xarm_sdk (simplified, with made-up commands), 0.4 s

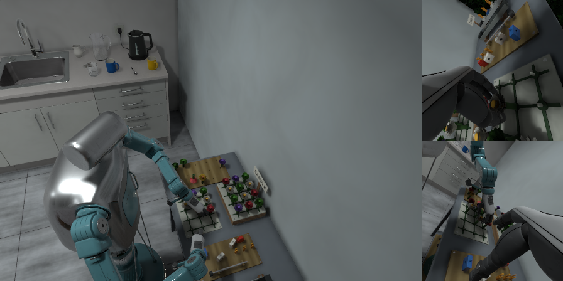R 411 -186 193, 5 25 -97, 19 95 26, 96, tips 15 -12 123, 21 106 124, 4 106 125. L 445 67 65, 23 23 -95, -75 66 -2, 36, tips 12 -18 124, 20 -70 125, 3 -70 125. Base. Camera 343 -749 1424, 11 70 -70, 99 -9 6
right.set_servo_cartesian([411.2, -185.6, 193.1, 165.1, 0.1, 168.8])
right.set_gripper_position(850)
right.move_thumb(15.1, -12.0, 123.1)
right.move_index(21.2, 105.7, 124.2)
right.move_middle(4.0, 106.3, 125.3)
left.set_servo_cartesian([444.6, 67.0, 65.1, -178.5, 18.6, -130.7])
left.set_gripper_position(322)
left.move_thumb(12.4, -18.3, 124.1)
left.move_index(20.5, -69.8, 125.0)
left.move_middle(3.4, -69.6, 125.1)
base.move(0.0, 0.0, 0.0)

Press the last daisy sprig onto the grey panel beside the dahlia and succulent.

right.set_servo_cartesian([412.7, -185.7, 192.6, 165.1, 0.0, 168.8])
right.move_thumb(15.0, -12.0, 123.1)
right.move_index(21.2, 105.6, 124.3)
left.set_servo_cartesian([444.5, 68.3, 70.9, -179.0, 18.3, -130.8])
left.set_gripper_position(183)
left.move_thumb(18.0, -52.8, 113.4)
left.move_index(20.1, -49.9, 118.6)
left.move_middle(4.1, -58.4, 121.5)
base.move(-0.1, 0.2, 0.0)
